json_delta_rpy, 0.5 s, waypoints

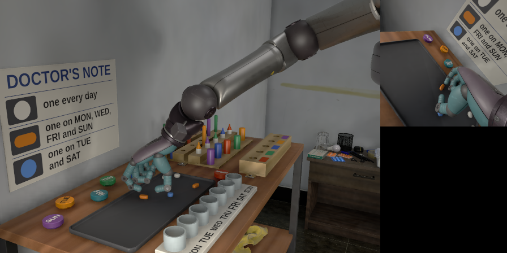R 598 29 17, -1 0 -100, 99 12 -1, 17, tips 17 24 107, 17 69 107, 7 43 74, -10 41 66, -22 39 59. Base. Camera 320 747 362, 24 -94 -24, -97 -25 0

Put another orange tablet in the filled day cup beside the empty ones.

{"arm": {"position": {"x": 11.2, "y": 0.4, "z": -17.8}, "rotation": {"roll": 0.0, "pitch": -0.4, "yaw": -0.5}, "thumb": {"thumb_x": -0.2, "thumb_y": -0.5, "thumb_z": -0.2}, "index": {"index_x": 0.0, "index_y": 0.5, "index_z": 0.0}, "middle": {"middle_x": 0.0, "middle_y": 0.0, "middle_z": 0.1}, "ring": {"ring_x": 0.0, "ring_y": 0.0, "ring_z": 0.1}, "little": {"little_x": 0.3, "little_y": 0.1, "little_z": 0.1}}, "base": {"forward": -0.1, "left": -0.2, "turn_left": 0.0}}
